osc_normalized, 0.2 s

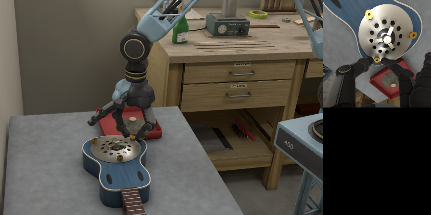R 536 -321 86, 1 0 -100, 61 -79 0, 20, tips 0 -23 176, 30 124 157, 0 21 178, -30 125 157. Camera 1017 730 780, -42 -78 -46, -89 45 7

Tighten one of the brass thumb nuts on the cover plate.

[0.002, 0.001, -0.001, -0.003, 0.000, 0.220, 0.77, 0.000, 0.014, 0.001, 0.000, 0.000, 0.000, 0.000, -0.012, 0.001, 0.000, 0.000, 0.000]
